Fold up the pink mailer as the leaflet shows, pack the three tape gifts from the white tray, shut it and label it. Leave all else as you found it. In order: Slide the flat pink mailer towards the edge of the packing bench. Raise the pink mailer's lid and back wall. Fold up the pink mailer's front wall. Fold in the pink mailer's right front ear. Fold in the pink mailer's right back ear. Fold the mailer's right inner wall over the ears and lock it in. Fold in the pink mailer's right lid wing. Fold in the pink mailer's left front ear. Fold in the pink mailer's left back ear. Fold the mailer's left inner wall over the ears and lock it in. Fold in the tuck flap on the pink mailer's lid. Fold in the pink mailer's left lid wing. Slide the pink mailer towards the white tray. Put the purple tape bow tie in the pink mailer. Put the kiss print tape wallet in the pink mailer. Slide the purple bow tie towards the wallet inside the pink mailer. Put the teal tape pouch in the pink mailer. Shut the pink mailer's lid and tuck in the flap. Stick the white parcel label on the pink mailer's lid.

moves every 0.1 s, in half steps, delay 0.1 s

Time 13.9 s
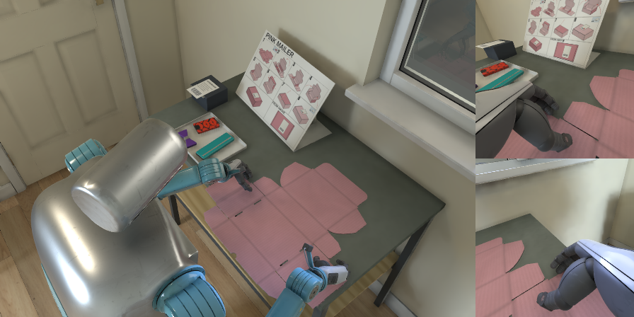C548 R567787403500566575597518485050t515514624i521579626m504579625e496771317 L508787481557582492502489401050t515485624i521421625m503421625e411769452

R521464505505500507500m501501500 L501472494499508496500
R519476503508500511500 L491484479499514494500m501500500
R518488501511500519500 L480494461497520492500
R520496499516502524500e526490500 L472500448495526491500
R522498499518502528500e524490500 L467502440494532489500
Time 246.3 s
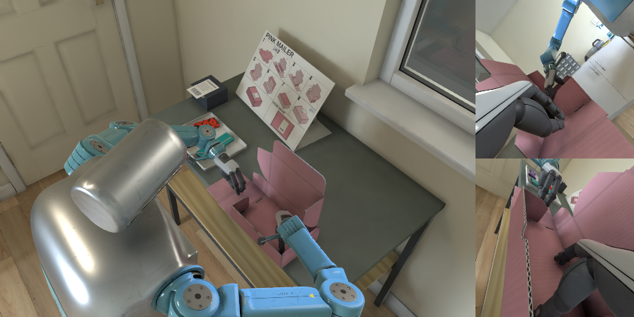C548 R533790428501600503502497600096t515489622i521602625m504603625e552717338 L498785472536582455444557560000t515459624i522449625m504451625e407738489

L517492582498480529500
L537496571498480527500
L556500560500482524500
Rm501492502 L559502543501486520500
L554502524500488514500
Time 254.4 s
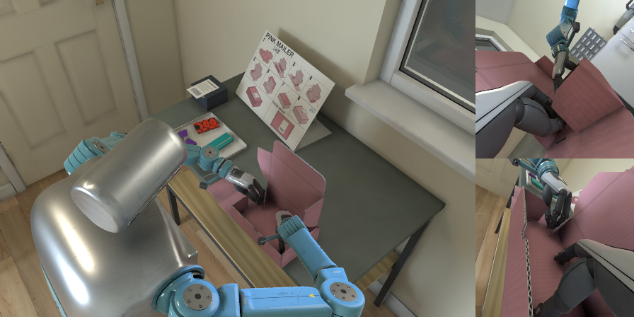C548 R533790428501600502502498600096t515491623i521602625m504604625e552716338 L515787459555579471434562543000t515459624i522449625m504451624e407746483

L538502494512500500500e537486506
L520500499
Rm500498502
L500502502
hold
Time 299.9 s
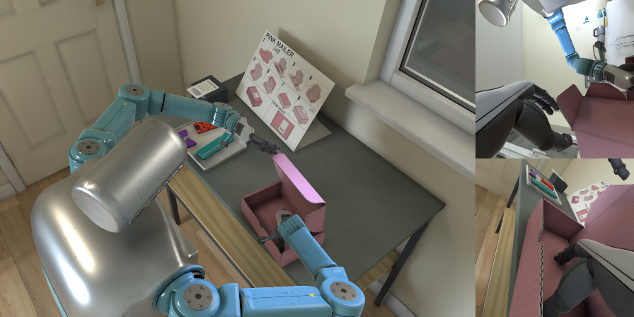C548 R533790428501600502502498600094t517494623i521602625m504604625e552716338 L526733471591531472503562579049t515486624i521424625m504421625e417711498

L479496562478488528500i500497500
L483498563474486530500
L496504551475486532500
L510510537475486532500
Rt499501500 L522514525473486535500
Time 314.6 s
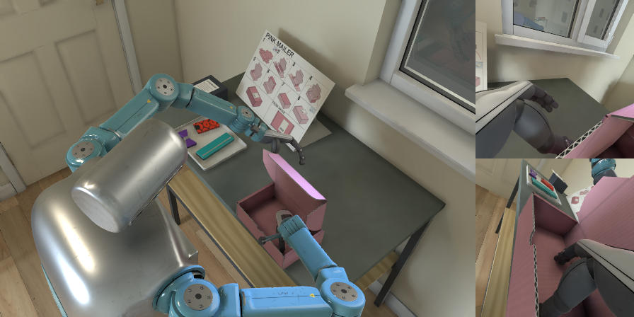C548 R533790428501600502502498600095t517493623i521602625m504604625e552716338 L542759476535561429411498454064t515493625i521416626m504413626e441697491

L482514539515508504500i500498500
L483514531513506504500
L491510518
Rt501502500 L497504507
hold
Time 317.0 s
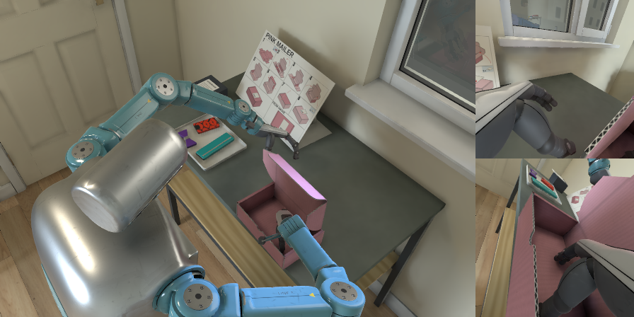C548 R533790428501600502502498600095t517493623i521602625m505604625e552716338 L538762485529569434409499459070t515496624i521411625m504411625e441697491

hold
hold
Rm499499501
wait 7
L485502494
L470502486498498498500
L463502483497496496500
L464502479498496498500
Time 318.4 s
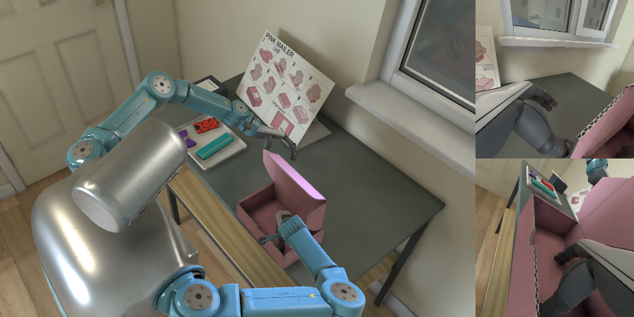C548 R533790428501600502502497600095t517493623i521602625m504604625e552716338 L536763483529569434409499459070t515496624i521411625m504411625e437696493

L468502475496498499500
L471502468496498499500
L478504463496496499500t502504500
Rm499500500 L488504459493492497500t503506500
Rt500502500 L500504458491490497500
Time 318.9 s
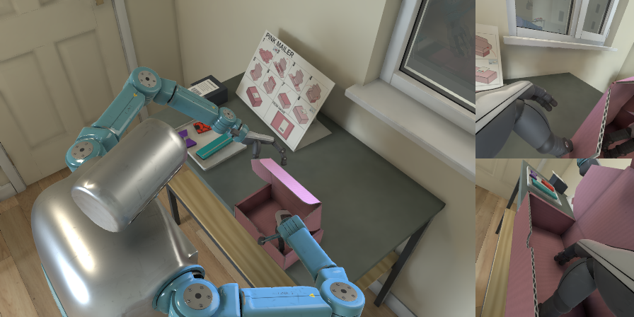C548 R533790428501600503501497600095t517493623i521602625m505603625e552717338 L527763476534566433411500455066t512492624i521411625m504411625e427696497

L508504462491490497500t505507500
L519504467491488497500
Rm498501500 L524504472493488497500t505505500
L518502483496492499500t504502501
hold
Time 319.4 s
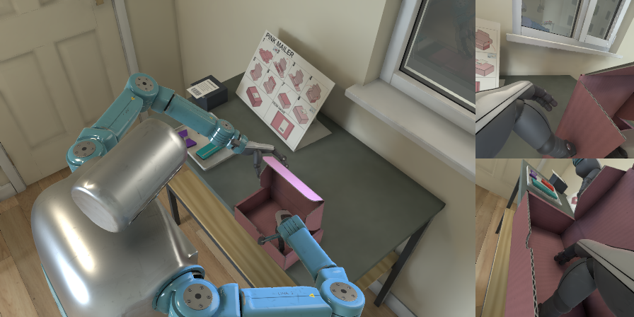C548 R533790428501600502502498600095t517493623i521602625m504603625e552717338 L529763468542561433415500447073t515498624i521411625m504411625e425703497

Lt503499501
L504502497t503498500
Lt503498500
Lt503498500
Rm500500501 Lt502498500
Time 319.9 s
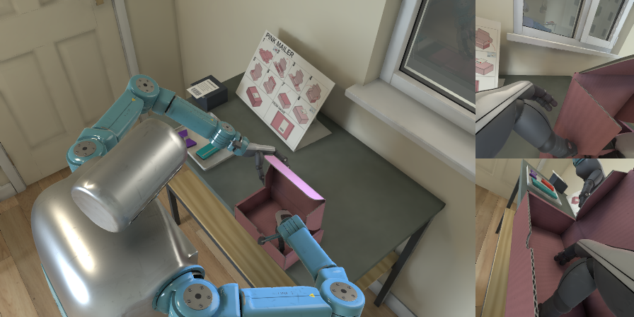C548 R533790428501600502502498600095t517493623i521602625m503604625e552716338 L530763467543560433416500446073t516498625i521411625m504411625e425703497

Lt502497500
Rt499501501
Lt501497500
Rm500501500
hold
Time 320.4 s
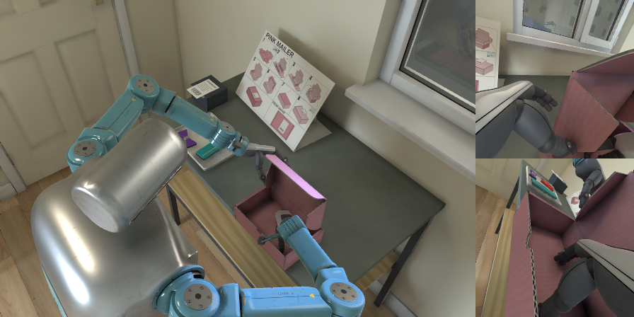C548 R533790428501600503502497600095t517493623i521602625m504603626e552717338 L530763467543560433416499446071t517496624i521411625m504411625e425703497

Rt499501500 Lt500498500
hold
hold
hold
Lt500499500
Rm501501500 Lt499499500
hold
Lt499498500
Rt498501500
Rm500501500
hold
hold
hold
hold
Lt500498501
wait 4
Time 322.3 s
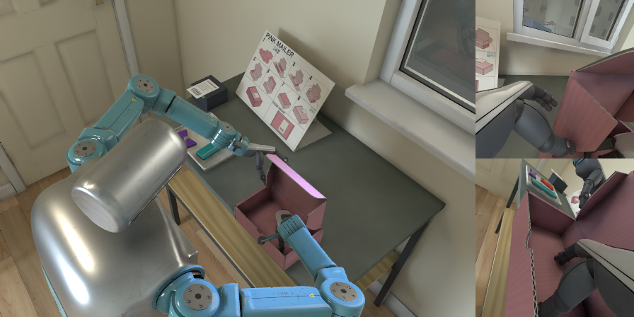C548 R533790428501600502502498600095t517494623i521602625m504604625e552717338 L530763467543560433416499446070t515496625i521411625m504411625e425703497

Rt497501500
Lt500499500
hold
Lt500499499
hold
hold
Lt501498500
hold
Rm501501501
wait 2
Rt497501500
Lt501498501
hold
Rm500502500
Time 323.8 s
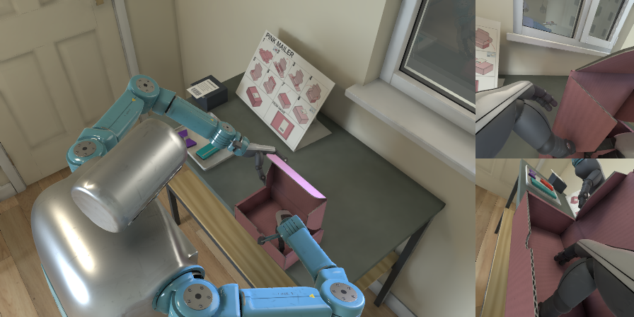C548 R533790428501600503503497600094t517494623i521602625m504604626e552717338 L530763467543560433416499446070t515496624i521411625m504411625e425703497

hold
Lt501498500
Rt497501500
hold
hold
Rt496501500m500502500 Lt501499500
Rm500502499
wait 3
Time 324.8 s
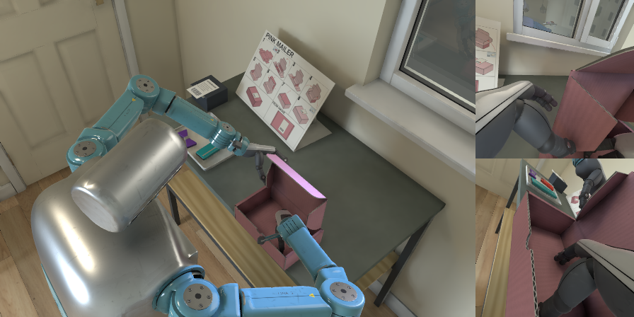C548 R533790428500600502502498600095t516494623i521602625m504605625e552717338 L530763467543560433416499446070t515496624i521411625m504411625e425703497

Rm501500500
hold
L502502498t500499500i500503500m500503500
L497500494t500499500i500505500m500505500
L494500489500498502500t499500500m500505500
Rm500499501 L495500491t500501500i500505500m500505500
L495500495500496502500i500505500m500505500
L497500496i500505500m500505500
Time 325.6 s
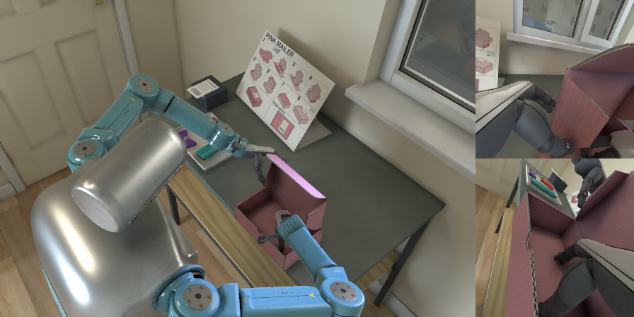C548 R533790428500600502503498600095t516493623i521602625m504605625e552717338 L529763465543561433416499445064t514495624i521416625m504416625e425703497

L499500494i500505500m500505500
L499502494500498502500i500505500m500505500
L499502494500496502500i500505500m500505500
Rm500498501 L499500494500496502500i500505500m500505500
L499500494i500505500m500505500
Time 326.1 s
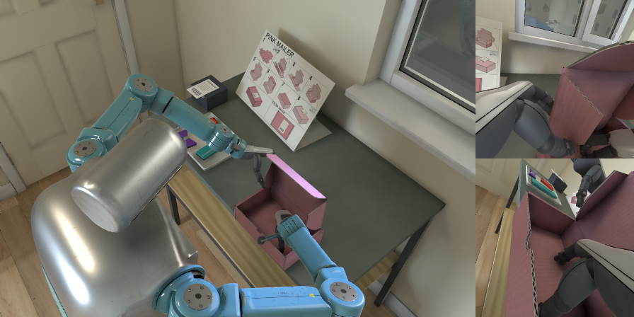C548 R533790428500600502502498600095t516493623i521602625m504605625e552717338 L528763464544561435418498443058t514496624i521423625m504423625e424703497

L499500494502498502500i500505500m500505500
Rm500498500 L501500494502496502500i500505500m500505500
L503496491i500505500m500505500
L506492487500498502500i500505500m500505500
L510492488500498502500t502495501i500502500m500501500
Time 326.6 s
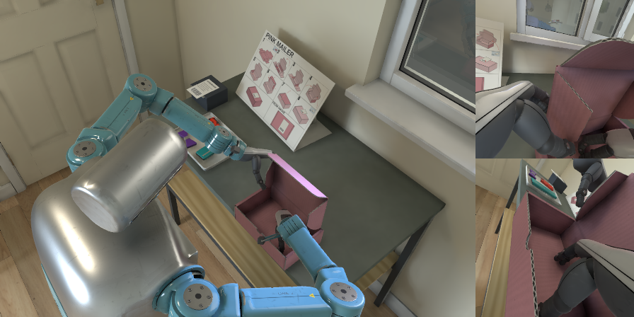C548 R533790428500600502502498600095t516493623i521602625m504604625e552717338 L528763462545563437420498441051t514497624i521431626m504431625e424703498

L514496488500498502500t502487500i500506498m500502499
L515498490t503480499i500509497m500504498
L513498492498498500500t503480499i500511497m500505498
Rm501498501 L513498494500496502500t502481498i500514497m500509498
L512500496t501485498i500514497m500511498
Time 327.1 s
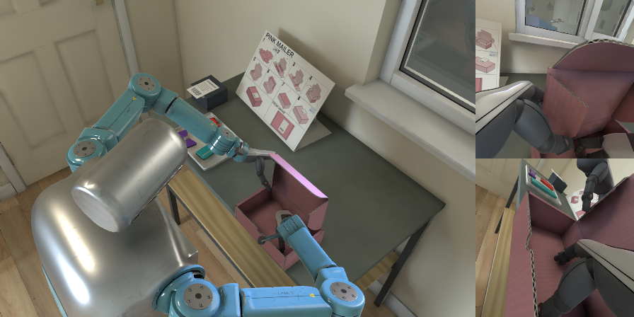C548 R533790428501600502502498600095t515493623i521602625m503604625e552717338 L530762461545564438421497439042t514490624i521434625m504433625e427702497

L510500498t501489498i499514497m500509499
Rt498502500m502499501 L508500499t501489498i499513497m500507499
L508500501t500490498i499511497m500506499
L506500501t500490498i500510498m500506500
Lt500491498m500505500
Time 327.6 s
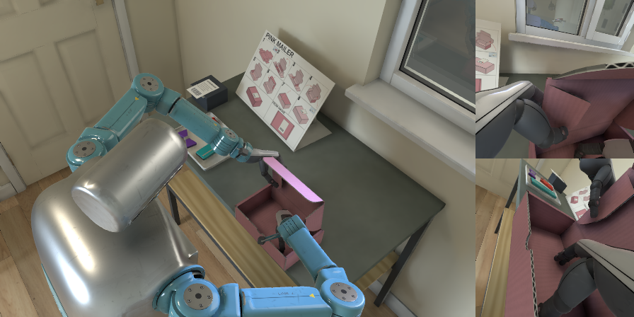C548 R533790428501600503503497600095t515493623i521602625m504604626e552717338 L533762460546564439422497438009t516472623i520449623m504446623e429701496

Lt499491498i500509498m500505500
Rm501499500 Lt500489497i499510497m500506499
L502502498t500488497i499511497m501507498
Lt500486496i499511496m501508498
Lt500485496
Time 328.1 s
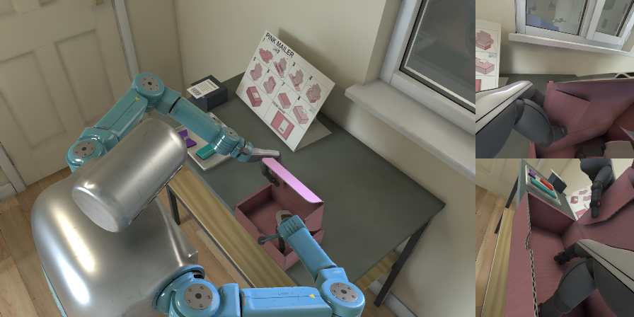C548 R533790428501600502503498600095t515493623i521602625m504604625e552717338 L533762461546564439422497438004t515471623i521453624m504450624e430701496

Li498509496
Li496507497
Rt499502500
hold
Rm500499500
hold
Lm500507496
Rm500499501
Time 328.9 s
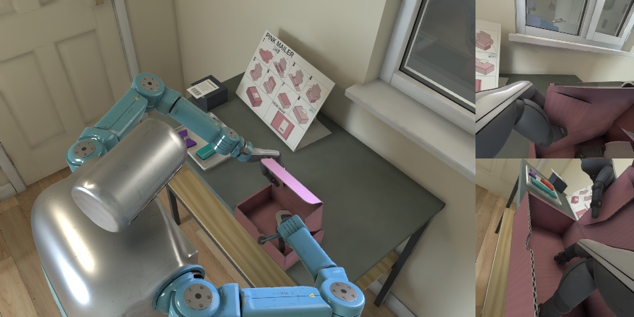C548 R533790428501600502502498600095t515493623i521602625m504604625e552717338 L533761461546564439422497438004t514472624i520454624m504452625e430701496

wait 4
Rt500502500
Li500507497m501508495
hold
hold
hold
Li498505498m501508495
Rm499499500
hold
hold
hold
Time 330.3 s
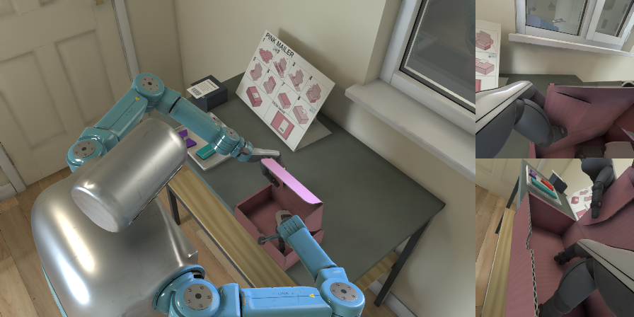C548 R533790428501600502502498600095t515493623i521602625m504604625e552717338 L533761461546564439422497438004t514472624i520454624m505452624e430701496

Rm500499501
Lm500509495
Rt501502501
hold
hold
Rt501502500
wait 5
Rt501502500
hold
Rt502502500
Rm499500500
hold
hold
hold
Lt502484496m497509495
hold
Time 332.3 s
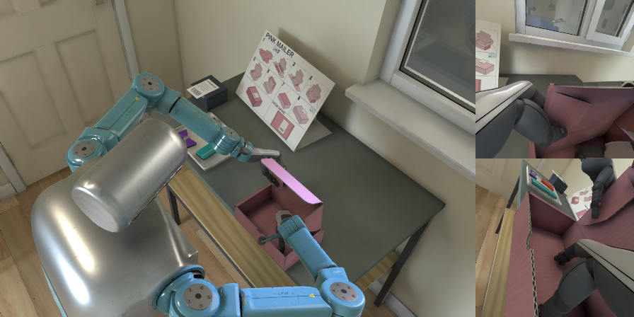C548 R533790428501600502502498600095t516493622i521602625m504604625e552716338 L533761461546564439422497438003t514472624i520454624m508453624e430701496

hold
Rt502501501
hold
hold
Rm500501500
hold
Rt503501500
hold
hold
hold
hold
Lt503484496
hold
hold
Rt503501500
hold
Rm499501501
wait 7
L494504499t503487497i500505498m497508495
Rm499502500 L488506502t501495499i500502499m499503498e490498503
L481506511t500501500i500499500m501500500e486496504
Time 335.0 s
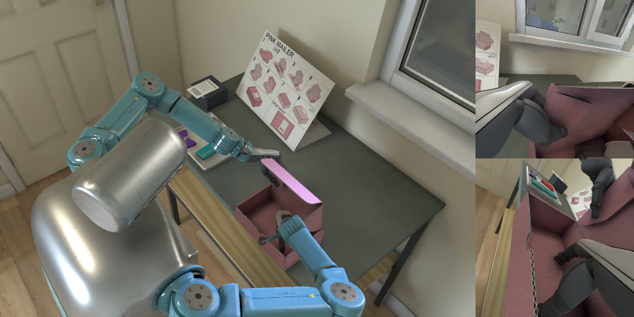C548 R533790428501600503501497600095t516493623i521602625m504604626e552716338 L533761461546564439422497438004t515472624i520454624m506452624e429701496

L477506520t500501500m504499500
L470506531t499501500i500496502m502498500
Rm499499499 L463504538t500502500i500496501m501498500
L456500545t500503499i500492500m501492500
Rm499498500 L451496548t500508500i500482499m500486501
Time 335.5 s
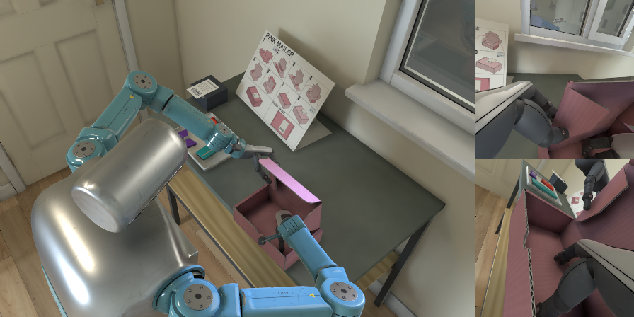C548 R533790428501600502502498600095t518494623i521602625m504606625e552716338 L527762466546564439422497438010t515476624i521451625m508449625e423700498

R500508498 L446496545509502507500t500512500i500471497m499482501
R500506498m500498501 L444492541521504515500t500515500i500473500m497478501
R502502498t501501501 L438494542527504518500t501516500i500477501m498485500
Rm501497501 L430498545529504520500t501510500i500488502m499485500
R500500500t500501500 L431502541527504518500t500504500m498490500e465454493
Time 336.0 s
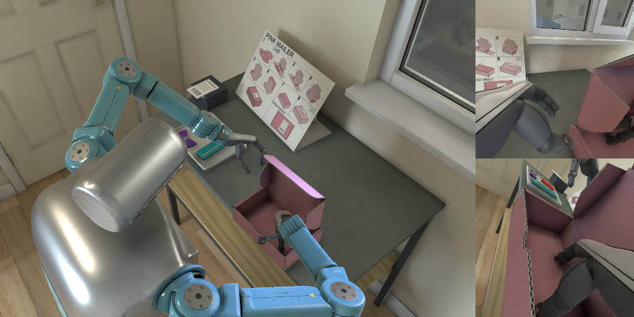C548 R533790428501600502502498600095t518493623i521602625m503605625e552716338 L513761477541573444421498439049t515489624i521423624m507427626e413687499

R500498500t499501500 L438504532523504515500t500499500e451484497
R500498500t499500500 L439510528521504515500t500496500
R500496500t497497501 L430512533523504517500
R500494500t497496501m500500499 L419510537527506518500
Rt498497500m500501499 L409516538529506520500
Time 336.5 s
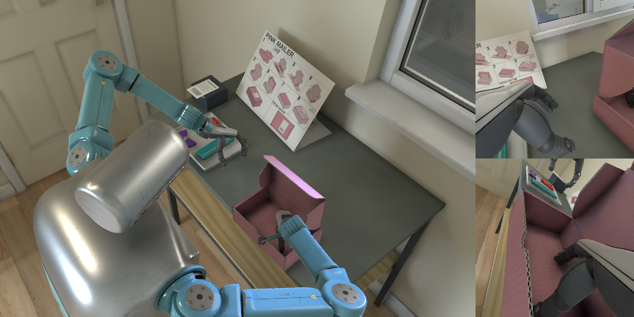C548 R533790428500600502502498600094t517493624i521602625m504603626e552717337 L493763488526589463419499441063t515493624i521415626m504415626e399683498

R500498502 L409518538529506520500
Rm500501500 L411516540529506520500
L413516540529506520500
L417516537529506520500
L424514534525504518500
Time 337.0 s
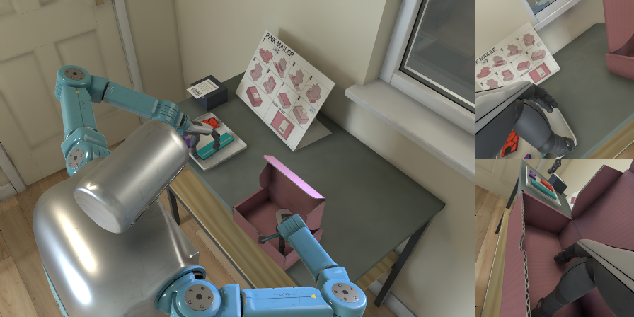C548 R533789428500600502502498600096t515490624i521602625m504604625e552717337 L468767500509599488416501445063t515492624i521415626m504415626e375694493

L453508521516502512500
hold
hold
L500500500
hold
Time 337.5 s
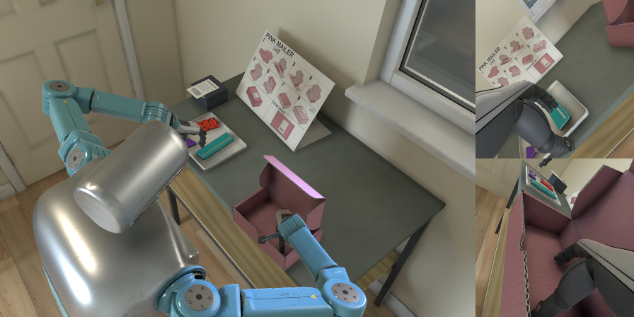C548 R533789428501600502502498600096t515490624i521602625m504604625e552716337 L458769505500600500415500447063t515492624i521415626m504414626e366701489

hold
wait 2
R500500498
R498500498
hold
hold
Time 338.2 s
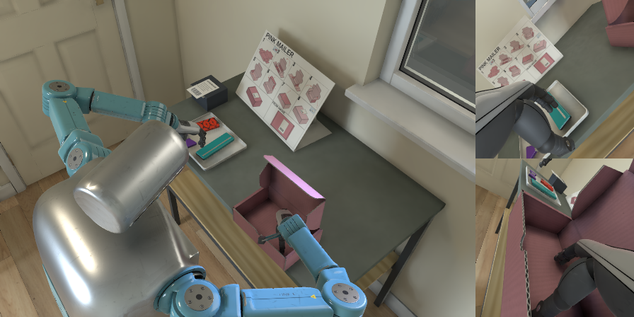C548 R533789428501600502502498600096t515490624i521602625m504604625e552717337 L457769505500600500415500447063t515492624i521415626m504415626e366701489

R500506500
R500510500
R500508498
hold
hold
R500502500
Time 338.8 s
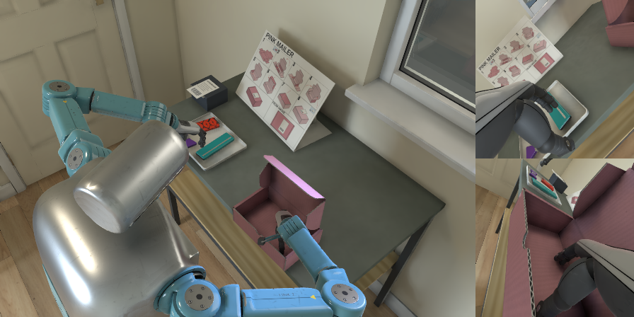C548 R533790428501600502502498600096t515490624i521602625m504604625e552717337 L457769505500600500415500447063t515492624i521415626m504414626e366701489

hold
R500504500
R500506500
hold
Rm500500501
hold
Rm500501501
Rt501500499
hold
B500501500
Rt501503501 B501502500
Rt501504501 B501503500
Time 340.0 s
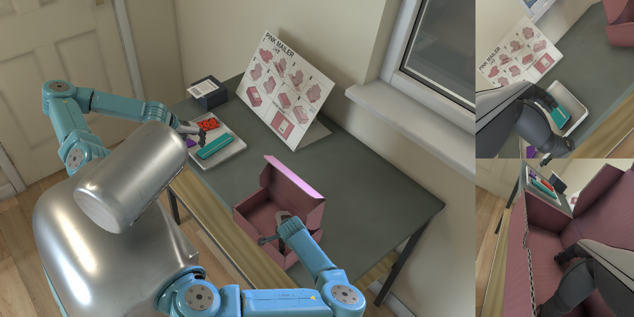C548 R533790428501600503502497600096t515490622i521602625m504603626e552718337 L457769505500600500415500447063t515492624i521415626m504414626e366701489

Rt501506502m500502500 B501503500
B501504500
Rt500505501m500503499 B502505500
Rt500504501 B502506500
Rm500503499 B502506500
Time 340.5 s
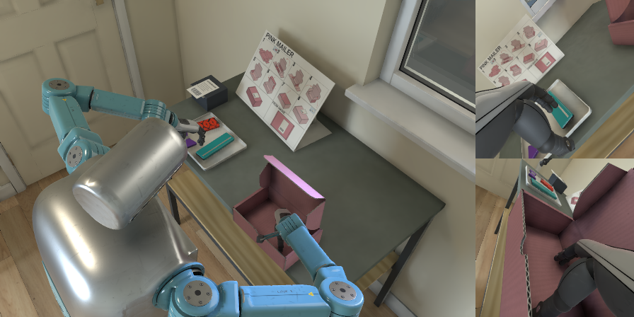C548 R532790430501600503502497600096t515491623i521602625m504604625e551718339 L457769507500600500415500447063t515492624i521415626m504414626e366701491

Rt501503500m500502500 B502506500
B502507500
B503508500
Rm501501501 B503508500
B503508500
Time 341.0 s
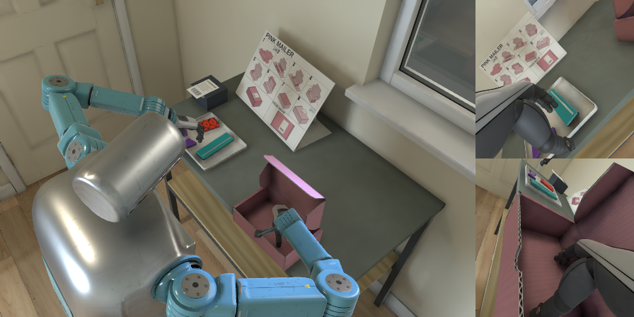C548 R531790434501600502502498600096t515492623i521602625m504605625e550717343 L455769511500600500415500447063t515492624i521415626m504414626e364701495

Rm501500501 B503509500
B503509500
B503509500
B503510500
B503510500
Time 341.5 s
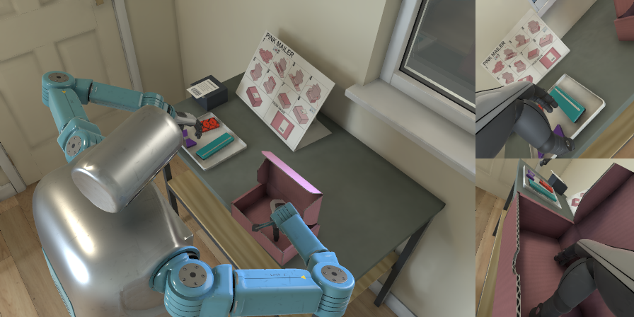C548 R529790439501600503502497600096t516492623i521602625m504604626e548717348 L454769516500600500415500447063t515492624i521415626m504414626e363701500

B503510500
Rm500501500 B504510500
B504510500
B503510500
Rt500503501 B503510500
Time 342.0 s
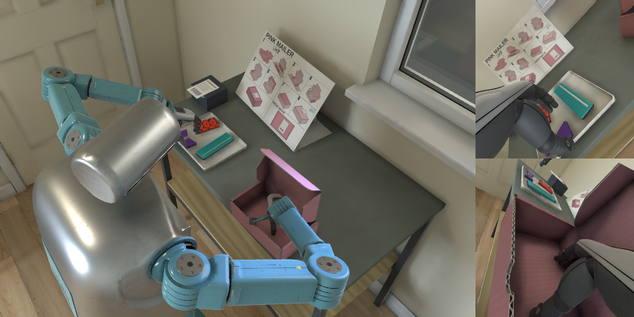C548 R527790445501600503502497600096t516492623i521602625m504603626e547717354 L452769522500600500415500447063t515492624i521415626m504414626e361701506

Rm500501500 B503509501
Rm500501499 B503509501
B503509500
B503509499
Rm500502500 B503508500
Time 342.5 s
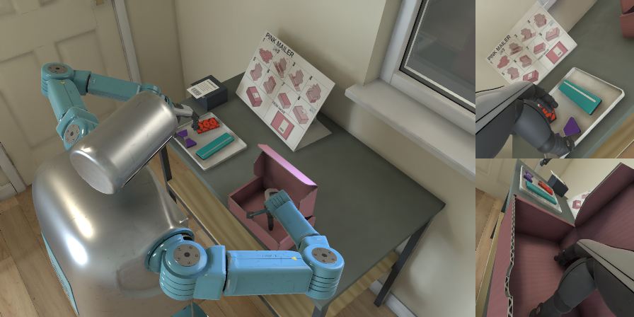C548 R525790450501600502502498600096t515491623i521602625m504603625e545717359 L450769527500600500415500447063t515492624i521415626m504414626e359701511

B503508500
B503508500
B502507500
B502506500
Rm501501501 B502506500
